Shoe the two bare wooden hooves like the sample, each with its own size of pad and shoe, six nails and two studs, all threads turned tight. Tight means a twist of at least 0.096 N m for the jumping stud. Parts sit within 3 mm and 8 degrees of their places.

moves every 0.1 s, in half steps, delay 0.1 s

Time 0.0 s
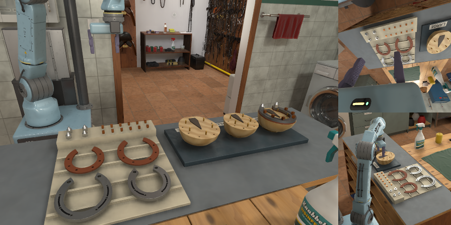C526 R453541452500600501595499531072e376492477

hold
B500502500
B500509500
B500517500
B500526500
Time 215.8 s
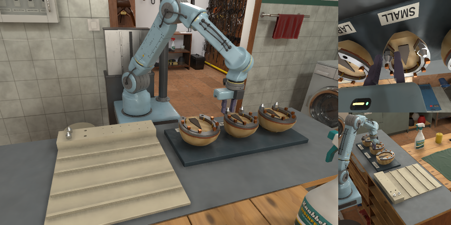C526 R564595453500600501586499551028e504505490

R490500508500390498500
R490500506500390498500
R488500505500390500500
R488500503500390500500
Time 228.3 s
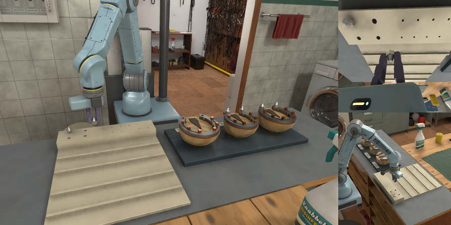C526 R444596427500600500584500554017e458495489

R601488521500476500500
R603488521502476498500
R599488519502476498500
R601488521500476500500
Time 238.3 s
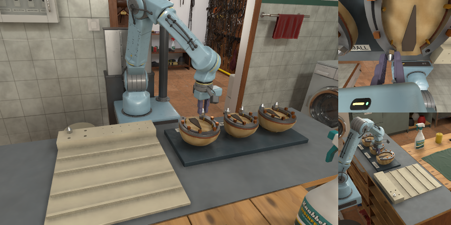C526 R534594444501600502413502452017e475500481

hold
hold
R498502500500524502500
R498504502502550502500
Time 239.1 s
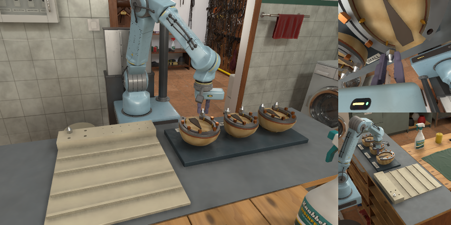C526 R533594446501600503403501523017e479499485

R502508508502606504500
R504508506500608504500
R506508506500606504500
R506508504502604504500
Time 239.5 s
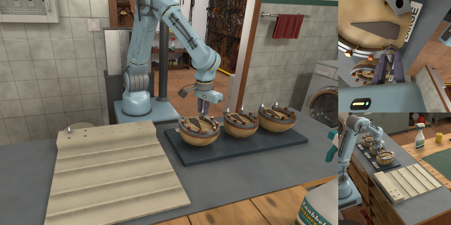C526 R534594447502600502448499586017e482498489

R506508502502606504500
R508508502502606504500
R508508500502608504500
R506508498502606504500
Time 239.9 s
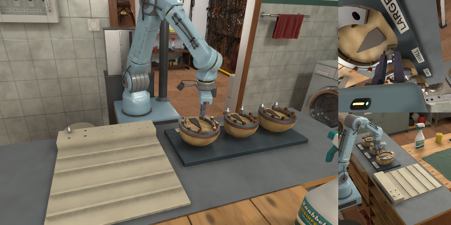C526 R536594447502600502525498597017e486498492

R506508498502608504500
R506508496502610504500
R504508494502612504500
R502508494502612502500
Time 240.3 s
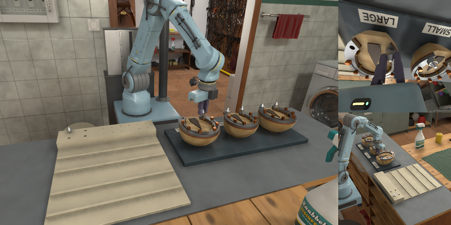C526 R537594446501600502589498546017e490498494

R502508494502610502500
R500508492502612504500
R498508494502610504500
R496508494502612502500
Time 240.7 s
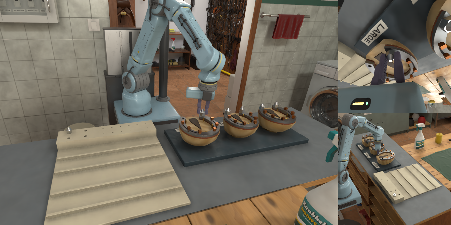C526 R537595445501600502594500466017e494499496

R494508494502612502500
R494508496502610504500
R492508496502612504500
R492508498500610504500
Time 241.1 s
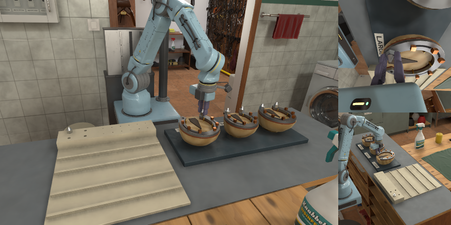C526 R536595443501600503536502407017e498500499

R490508500500610504500
R490508502500612504500e529508523
R490506504500612504500
R492504506502610504500
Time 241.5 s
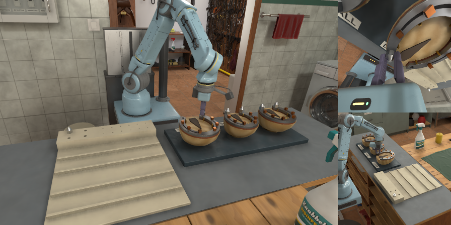C526 R535595443501600502456502410017e503501504

R492504506502602502500
R494502506500580502500
R496500504500552502500
R498500502500522502500
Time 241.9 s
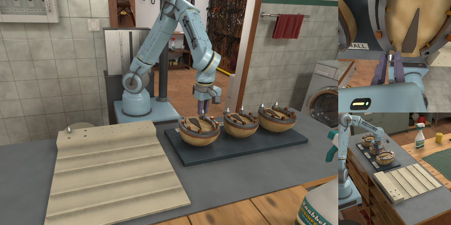C526 R534595444501600503413503451017e507502507

hold
R498500500500502502500
hold
hold
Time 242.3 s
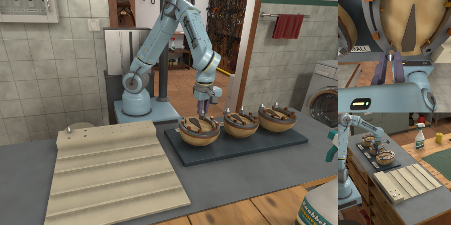C526 R534595444501600503411502454017e508502508

R498500500500500500511
hold
hold
hold
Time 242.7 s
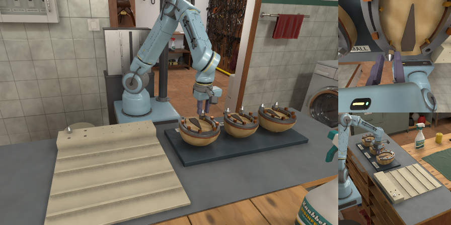C526 R533595444501600503411502454028e507502508

R500500498500488500500
R498500494500466500500
R498500490500442500500
R504500490500414498500
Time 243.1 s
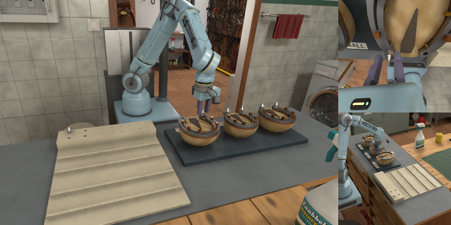C526 R533595443501600503426502433028e506501506

R510500494502398498500
R510500496500392498500
R512500497500390498500
R512500499500392498500
